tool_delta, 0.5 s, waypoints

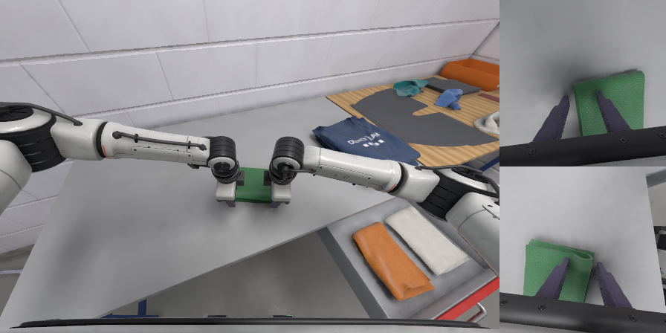R 85 500 310, 1 98 21, -5 21 -98, 54. L -59 504 317, 1 98 21, 5 -21 98, 55. Base. Head 0 48. Camera 1328, 0 74 67, 100 0 0

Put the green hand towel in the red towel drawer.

R500500502499500500500 L500500503501500500500 B500500500
